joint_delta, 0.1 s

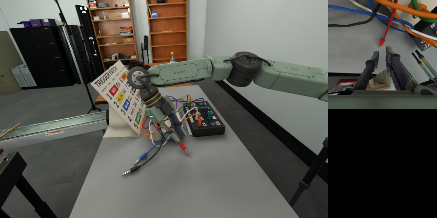R joints 9 103 -109 38 -50 116 64, 789 119 87, -52 3 -86, -48 -84 26, 18. Torso joints 600. Base. Camera 721 558 447, 22 -84 -49, -97 -22 -6

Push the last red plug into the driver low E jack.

R491482477483507487490500 B500500500
